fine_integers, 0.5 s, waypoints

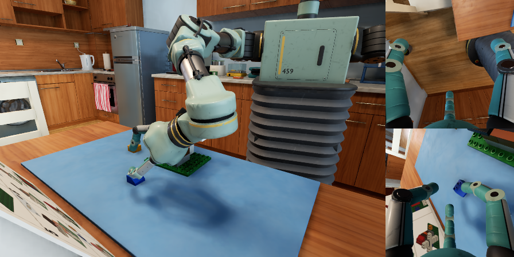R 561 -365 829, -23 -78 -59, 16 57 -81, 46, tips 0 -31 146, 27 16 147, -27 15 146. L 497 302 1010, 0 0 -100, 0 -100 0, 142, tips 0 82 147, 71 -41 147, -71 -41 147. Base. Camera 945 -98 1050, -90 -32 -31, -34 94 0
56081,-36472,82879,-3771,-26557,13524,4631,0,-3085,14649,2730,1569,14654,-2716,1522,14626,49669,30168,100953,31408,2,-31,14210,0,8201,14657,7109,-4106,14653,-7111,-4101,14653,0,0,0

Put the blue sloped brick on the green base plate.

54954,-39355,79904,-3605,-26069,14538,4657,0,-3031,14604,2683,1550,14664,-2637,1457,14637,49634,30150,100973,31416,3,-48,14210,0,8202,14656,7109,-4106,14653,-7111,-4101,14653,4,6,2
